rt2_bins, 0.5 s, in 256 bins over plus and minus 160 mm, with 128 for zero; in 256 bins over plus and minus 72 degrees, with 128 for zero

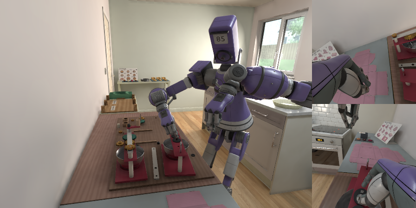R 498 9 157, -31 32 -89, 70 71 1, 10, tips 15 29 124, 15 64 126, 7 43 74, -10 40 66. L 531 221 274, 0 0 -100, -100 0 0, 0, tips 14 -41 124, 24 -50 125, 6 -50 125, -10 -41 61. Base. Camera 1086 544 542, -62 -73 -28, -76 65 0

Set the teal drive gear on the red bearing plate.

0 128 128 163 128 128 128 229 128 128 128 128 128 128 128 128 128 128 128 128 128 128 128 128 128 128 255 128 128 128 128 128 128 128 128 128 128 128 128 128 128 128
